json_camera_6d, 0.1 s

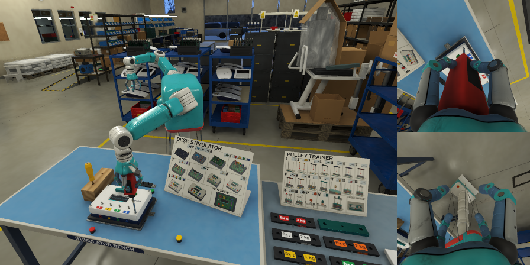R -524 -354 1772, 3 89 46, 99 -10 12, 72, tips 0 -43 123, 43 0 123, 0 43 123, -43 0 123. L -273 208 871, 1 89 45, -4 45 -89, 35, tips 0 24 121, 24 0 122, 0 -24 122, -24 0 122. Base. Camera 800, -2 -89 -45
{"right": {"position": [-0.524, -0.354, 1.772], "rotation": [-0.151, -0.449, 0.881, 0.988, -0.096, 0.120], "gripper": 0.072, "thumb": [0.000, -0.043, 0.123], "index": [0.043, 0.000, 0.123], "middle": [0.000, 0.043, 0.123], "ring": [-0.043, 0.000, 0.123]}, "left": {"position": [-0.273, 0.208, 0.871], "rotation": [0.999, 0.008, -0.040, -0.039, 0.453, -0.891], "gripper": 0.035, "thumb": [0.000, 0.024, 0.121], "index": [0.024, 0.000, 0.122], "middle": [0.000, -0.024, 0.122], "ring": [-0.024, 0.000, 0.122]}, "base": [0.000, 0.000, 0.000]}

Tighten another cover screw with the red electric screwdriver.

{"right": {"position": [-0.524, -0.354, 1.772], "rotation": [-0.151, -0.448, 0.881, 0.988, -0.096, 0.120], "gripper": 0.072, "thumb": [0.000, -0.043, 0.123], "index": [0.043, 0.000, 0.123], "middle": [0.000, 0.043, 0.123], "ring": [-0.043, 0.000, 0.123]}, "left": {"position": [-0.273, 0.213, 0.875], "rotation": [0.999, 0.008, -0.040, -0.039, 0.454, -0.890], "gripper": 0.020, "thumb": [0.000, -0.005, 0.103], "index": [-0.017, 0.000, 0.089], "middle": [0.000, 0.017, 0.088], "ring": [0.017, 0.000, 0.091]}, "base": [0.000, 0.000, 0.000]}
